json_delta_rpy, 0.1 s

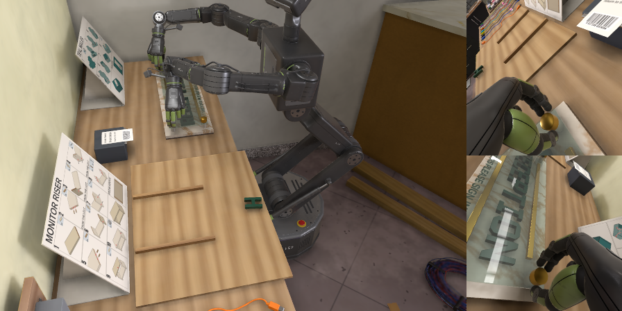R 521 -411 65, -1 0 -100, 32 95 0, 29, tips 15 25 124, 24 69 125, 6 69 125, -10 40 66, -21 39 60. L 514 62 64, 1 -1 -100, -15 -99 0, 29, tips 15 -25 125, 24 -69 125, 6 -69 126, -10 -40 66, -22 -39 59. Base. Camera 559 1370 984, -17 -74 -65, -98 21 1

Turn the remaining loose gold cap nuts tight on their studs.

{"right": {"position": {"x": 0.7, "y": 0.2, "z": 0.2}, "rotation": {"roll": 0.2, "pitch": 0.0, "yaw": 7.3}}, "left": {"position": {"x": -0.5, "y": 0.2, "z": -0.5}, "rotation": {"roll": 0.2, "pitch": 0.0, "yaw": 7.5}}}
